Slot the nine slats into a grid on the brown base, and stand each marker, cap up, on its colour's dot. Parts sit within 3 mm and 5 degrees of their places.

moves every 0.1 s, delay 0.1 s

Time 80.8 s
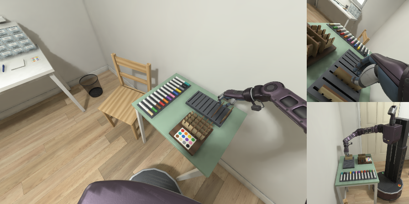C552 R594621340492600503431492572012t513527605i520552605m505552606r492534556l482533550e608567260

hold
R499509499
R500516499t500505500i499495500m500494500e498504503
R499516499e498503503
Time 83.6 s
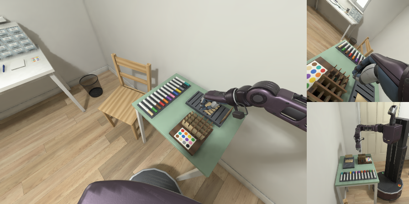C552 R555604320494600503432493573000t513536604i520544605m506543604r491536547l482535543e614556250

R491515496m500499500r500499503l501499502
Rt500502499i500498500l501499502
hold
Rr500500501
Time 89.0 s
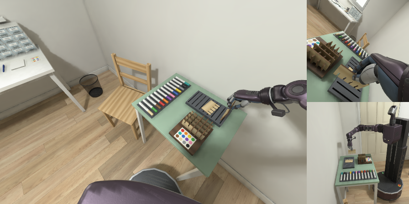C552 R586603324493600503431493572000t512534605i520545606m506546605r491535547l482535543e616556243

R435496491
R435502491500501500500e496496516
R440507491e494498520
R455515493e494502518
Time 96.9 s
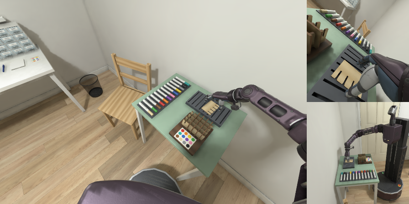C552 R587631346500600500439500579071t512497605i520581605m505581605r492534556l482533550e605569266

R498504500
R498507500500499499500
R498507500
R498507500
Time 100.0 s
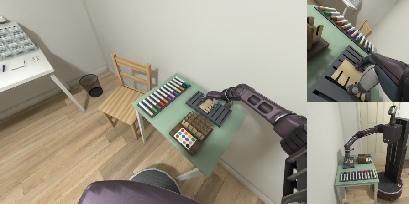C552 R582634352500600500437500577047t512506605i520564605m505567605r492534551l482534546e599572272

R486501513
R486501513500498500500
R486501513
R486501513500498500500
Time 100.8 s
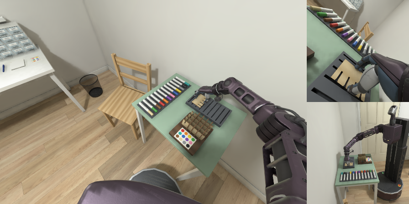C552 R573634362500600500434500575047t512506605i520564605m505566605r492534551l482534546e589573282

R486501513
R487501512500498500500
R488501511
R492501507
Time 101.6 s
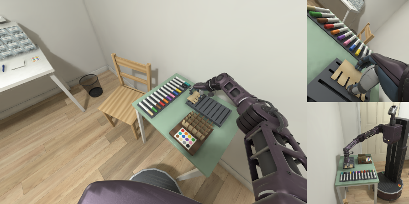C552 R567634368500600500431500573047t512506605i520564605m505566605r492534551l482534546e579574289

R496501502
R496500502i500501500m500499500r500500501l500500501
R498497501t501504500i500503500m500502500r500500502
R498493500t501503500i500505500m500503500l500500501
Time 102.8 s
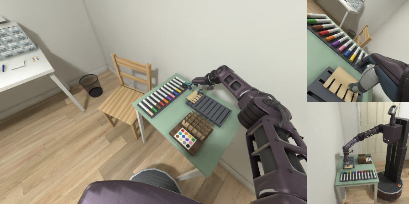C552 R564626371500600500431500573037t513512605i520560605m505564605r491534555l482533550e577569291

R499499499t500505500i500499500m500496500r501500500
Ri500499500m500499500
Rt500503500m500499500
R500499498t500505499i500498500m500497499r500500499l501500499 B501501500
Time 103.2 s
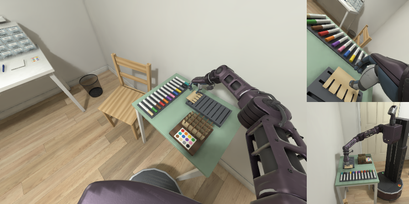C552 R564626371500600500431500573029t513518605i520558605m505560605r492534556l482533550e577569291

R501499497t500502500i500501500m500499500r499500500l501500500 B501502500
R502499497i500501500 B502503500
R502499496i500501500 B502504500
R504499494 B503506500
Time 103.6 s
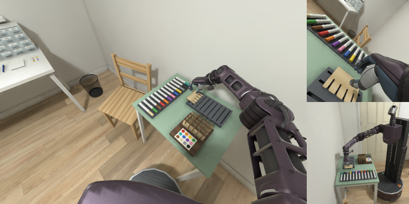C552 R565626371500600500431500573026t513520605i520559605m505558605r491534555l482533550e579569291

R505500493 B504507500
R505500492 B505508500
R506500492 B505508500
R507499491 B505510500
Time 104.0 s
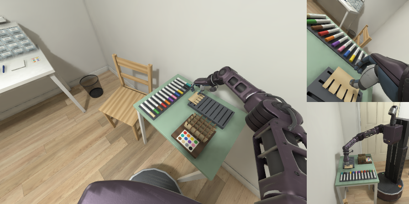C552 R567626368500600500431500573026t513520605i520559605m505558605r491534555l482533550e582569288

R508499489 B506511500
R508499489 B507511500
R509500488 B507512500
R511500488 B507513500
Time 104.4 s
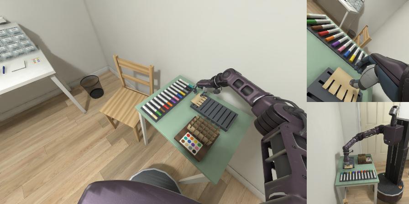C552 R571626364500600500432500573026t513520605i520559605m505558605r491534555l482533550e588569284

R510499487 B508513500
R510498486 B508513500
R512499486 B508514500
R512500485 B508515500
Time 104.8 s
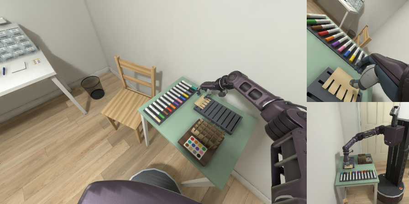C552 R575626360500600500432500573026t513520605i520559605m505558605r491534555l482533550e593568280

R511499486 B509515500
R512500485e513496487 B509516500
R513500485 B509516500
R513499485 B509516501
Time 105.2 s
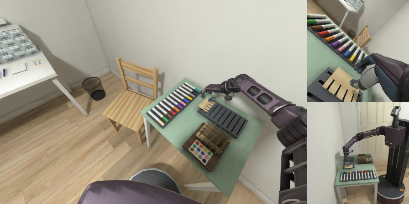C552 R580626355500600500431500573026t513520605i520559605m505558605r491534555l482533550e598568275

R512499485 B509515501
R512499485 B509515500
R512500485 B509515500
R512499486 B509515500
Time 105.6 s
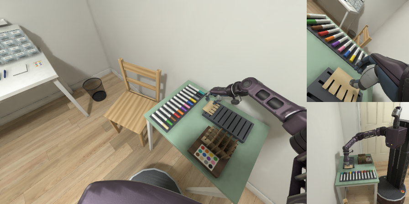C552 R585626350500600500431500573026t513520605i520559605m505558605r491534555l482533550e602567270

R512499486 B508515500
R511499487 B508514500
R511499486 B508513500
R510499487 B508513500
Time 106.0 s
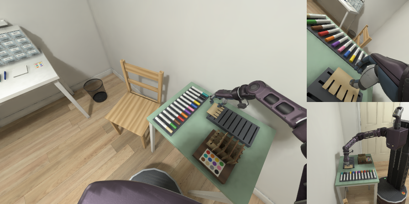C552 R590626344500600500432500573026t513520605i520559605m505558605r491534555l482533550e606567264

R510500488 B507513500
R509499489 B507512500
R508499490 B506511500
R508499490 B505510500
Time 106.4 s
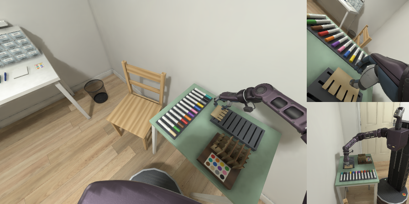C552 R594626340500600500432500573026t513520605i520559605m505558605r491534555l482533550e608567260

R507500491 B505509500
R506499492 B505508500
R505499493 B504507500
R504499494 B503506500
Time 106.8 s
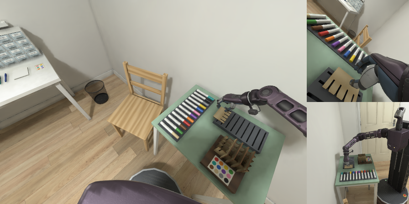C552 R596626337500600500431500573026t513520605i520559605m505558605r491534555l482533550e609567258

R503499494 B503504500
R502499496 B502503500
R501500497 B502503500
hold
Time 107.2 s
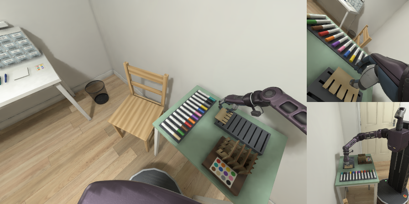C552 R598626336500600500431500573026t513520605i520559605m505558605r491534555l482533550e610567256

hold
hold
R500499499
hold
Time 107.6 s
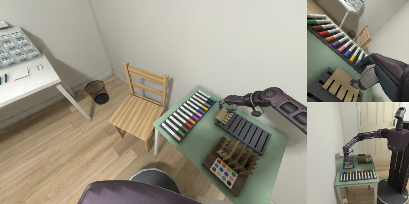C552 R598626336500600500431500573026t513520605i520559605m505558605r491534555l482533550e610567256

hold
hold
R498501501495500496500
R496503502490500491500
R494505504483500485500
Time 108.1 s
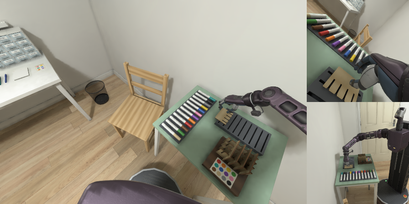C552 R598626336505600494432507573026t513520605i520559605m505558605r491534555l482533550e609566259

R494506505479500482500
R494507506476500479500
R494508507476500479500
R495509506478500481500
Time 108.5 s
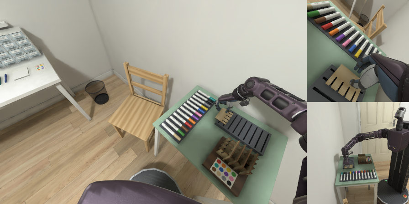C552 R597629337525592470436539567026t513520605i520559605m505559605r491534555l482533550e603563269

R496510504482500484500e464499537
R497515501489500490500e473501525
R499518499495500494500
R499514499
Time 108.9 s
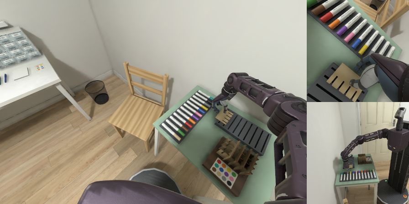C552 R597633337540578453445562556026t513520605i520559605m505559605r491534555l482533550e591563283

hold
hold
hold
R499499499
hold
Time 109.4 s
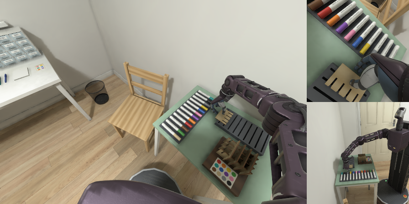C552 R597636337541578452446563556026t513520605i520559605m505559605r491534555l482533550e589565285

R501499498
R503499496
R504500494
R505500493
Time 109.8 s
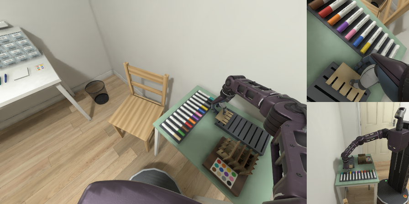C552 R598636337541578452446563556026t513520605i520559605m505559605r491534555l482533550e589565284

R504499494
hold
R500497498
R499495499
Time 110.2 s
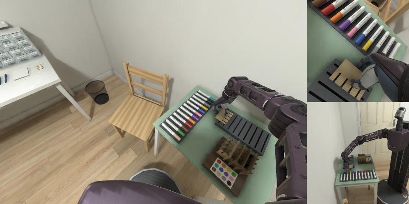C552 R599636335541578452446563556026t513520605i520559605m505559605r491534555l482533550e592564282

R499492499
R499490499
R500489499
R500488498
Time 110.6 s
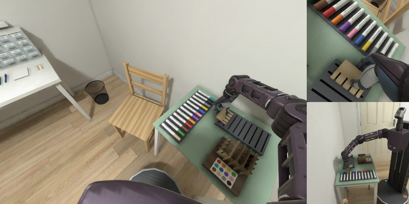C552 R599633335541578453446563556026t513520605i520559605m505559605r491534555l482533550e593563282

R501487496e505488499
R502487495e506486496
R503488495e505487498
R502490496e505493495
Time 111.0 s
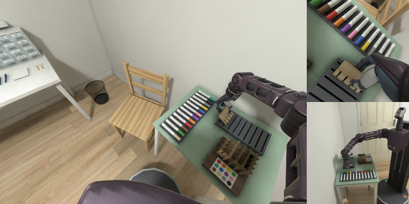C552 R600628334541578453446563556026t513520605i520559605m505559605r491534555l482533550e595558281

R502493497
hold
R499498499
hold
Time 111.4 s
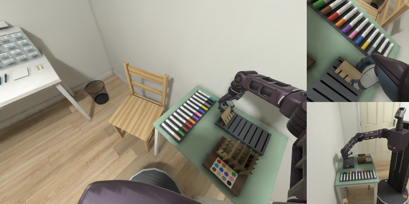C552 R601627333541578452446563556026t513520605i520559605m505559605r491534555l482533550e596557280

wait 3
R499499499
hold
hold
Rt500505500i500497500m500496500
Rt500506500i500495500m500495500
Rt500506500i500495500m500494500
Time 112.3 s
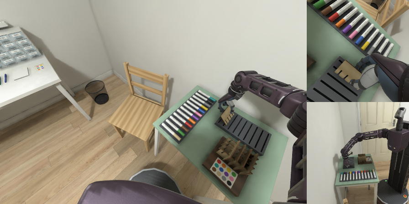C552 R601627333541578452446563556022t513523605i520557605m505557606r491534555l482533550e596557280

Rt500505500i500495500m500494500
Rt500505500i500495500m500494500
Rt500505500i500495500m500494500
Rt500505500i500495500m500494500
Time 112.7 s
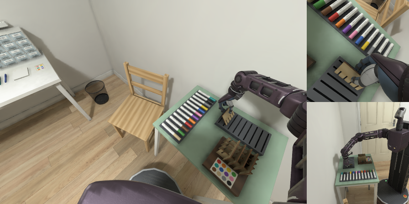C552 R601627333541578452446563556008t513529605i520551605m505549606r491534555l482533550e596557280

Rt500506500i500495500m500494500
Rt500506500i500494500
Rt500503499i500496500m500498499
Rt500508497i499497498m500496497r500500499l500500499
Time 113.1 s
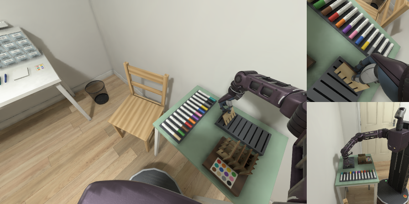C552 R601627333541578452446563556001t513532606i520546606m505545607r491534555l482533550e596557280

Rt501514494i498496497m500493495r500500497l500500498
Rt502517493i498495497m499492495
Rt502515494m499492496l501500498
R498494499r500500498l501500498
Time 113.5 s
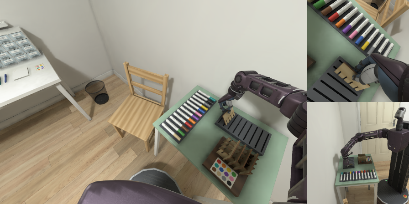C552 R601627333541578452446563556000t513534605i520546605m505545605r491534553l482533548e596557280

R497483498r500500498e503484497
R494469494r500500498l500500498e507475494
R486457486500500501500e514470484
R480456473504500504500t501514495r500500498l500500498
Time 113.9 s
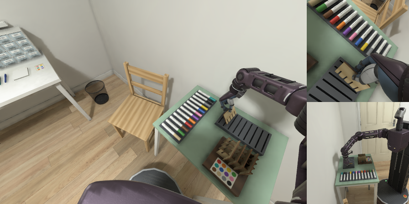C552 R600621332541578453446563556000t513534605i520546605m505545606r491533551l482533546e597552278

R477465455512500511500
R478476440519500518500
R479484431524500523500r500501498l500501499
R479487429526499525500
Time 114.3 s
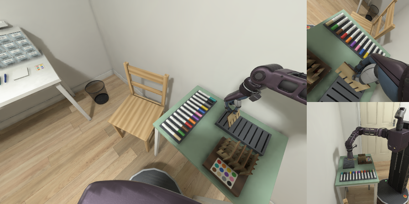C552 R592608315529590467438544565000t513534605i520546605m505545605r492533549l482533545e614546248

R479489430526499525500
R481495437523499522500
R486506454516500517500r500501499l500501499
R491514474510500510500
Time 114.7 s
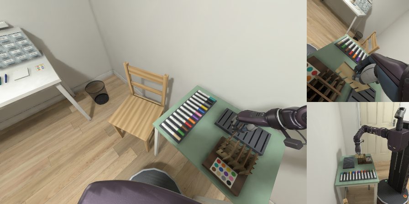C552 R584605292501600498430502571000t513534605i520546605m505545605r492534548l482534544e617553212

R496512490504500505500
R498506497
Rm500493497r500501500
hold
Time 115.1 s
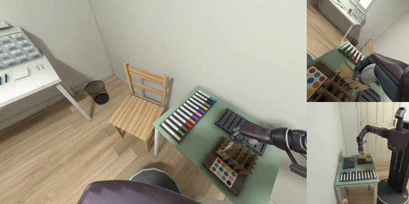C552 R582609288495600504430493571000t513534605i520546605m505545605r492535547l481535543e616554208

hold
hold
R499500501
R499500502
hold
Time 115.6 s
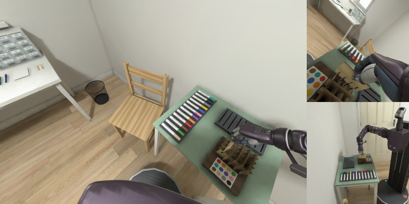C552 R582609288495600504430493571000t513534605i520546605m506545606r492536547l481535543e616554208

R499500501
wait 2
R500501500500499500500
R500503500501497500500
R501505499502495500500
